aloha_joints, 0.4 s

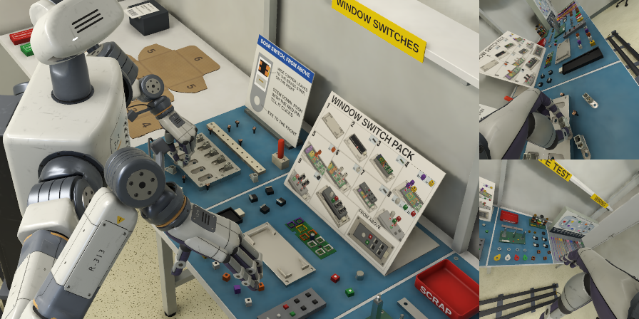R joints 16 88 39 124 98 -105 34, 350 -395 545, 0 0 -100, 100 0 0, 96, tips 15 -12 123, 21 106 124, 4 106 125, -13 107 122, -28 104 102. L joints -54 23 47 110 89 -65 -74, 182 471 59, 5 -4 -100, -85 52 -6, 9, tips 15 -29 124, 16 -61 125, 7 -44 67, -10 -41 59, -21 -41 53. Torso joints 829. Base. Camera 423 -1174 1392, -4 78 -63, 100 5 0
[-0.940, 0.404, 0.826, 1.913, 1.556, -1.130, -1.297, 0.09, 0.015, -0.029, 0.124, 0.016, -0.061, 0.125, 0.007, -0.044, 0.067, -0.010, -0.041, 0.059, -0.021, -0.041, 0.053, 0.274, 1.529, 0.673, 2.166, 1.711, -1.840, 0.594, 1.00, 0.015, -0.012, 0.123, 0.021, 0.106, 0.124, 0.004, 0.106, 0.125, -0.013, 0.107, 0.122, -0.028, 0.104, 0.102, 0.829, 0.000, 0.000, 0.000]

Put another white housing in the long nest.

[-0.907, 0.227, 0.920, 1.964, 1.214, -0.870, -0.671, 0.00, 0.016, -0.034, 0.123, 0.016, -0.056, 0.124, 0.007, -0.044, 0.066, -0.010, -0.040, 0.060, -0.021, -0.041, 0.053, 0.273, 1.532, 0.673, 2.166, 1.712, -1.839, 0.594, 1.00, 0.015, -0.012, 0.123, 0.021, 0.106, 0.124, 0.004, 0.106, 0.125, -0.013, 0.107, 0.122, -0.028, 0.104, 0.102, 0.829, 0.000, 0.000, 0.000]
